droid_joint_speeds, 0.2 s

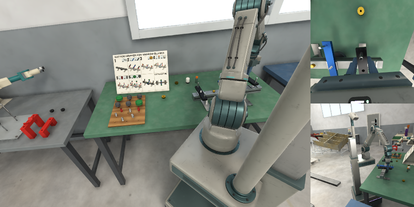R joints 71 33 -17 96 12 52 -54, 126 -529 953, 1 -1 -100, -62 -79 0, 29. Torso joints 514. Base. Camera -33 451 1451, 56 -54 -63, -74 -66 -9

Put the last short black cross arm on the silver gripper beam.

[0.09, 0.00, -0.06, 0.16, 0.08, -0.16, 0.08, 1.00, 0.000, 0.000, 0.000, 0.00]
